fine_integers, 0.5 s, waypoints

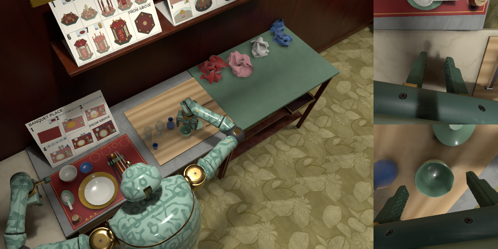R 447 -452 96, 1 0 -100, -76 -66 -1, 94. L 472 391 194, -1 0 -100, -96 26 1, 29. Base. Camera -292 161 1627, 41 -34 -84, -60 -80 3
44669,-45236,9624,-28535,13026,-215,9352,47200,39096,19416,19031,-24931,-116,2893,0,0,0

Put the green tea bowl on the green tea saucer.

44829,-44532,5157,-28515,12867,-237,9352,47200,39087,19411,19019,-24938,-117,2893,-2,22,1
